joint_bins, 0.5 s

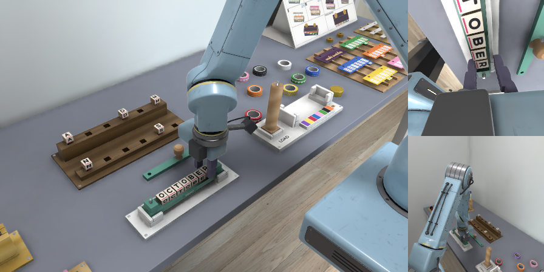R joints -29 37 12 124 -27 24 -37, 383 261 46, 0 0 -100, 100 0 0, 29. Torso joints 497. Camera -8 635 575, 57 -52 -63, -67 -74 1

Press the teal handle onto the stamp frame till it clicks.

154 134 138 84 126 174 82 131 127
